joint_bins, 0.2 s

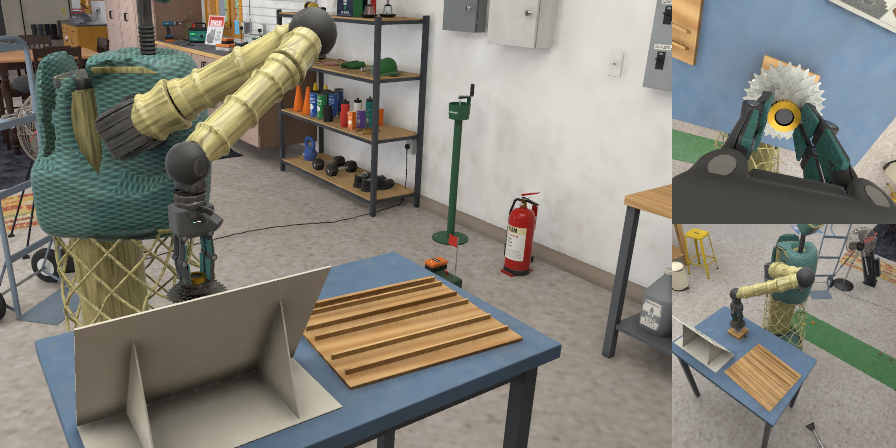R joints 118 -9 -72 138 79 -61 107, 339 -558 156, 0 0 -100, -76 -65 1, 38. Torso joints 677. Base. Camera 772 -1744 716, -11 93 -35, 99 12 1

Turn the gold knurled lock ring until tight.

122 127 124 128 130 121 205 74 128 128 128 128
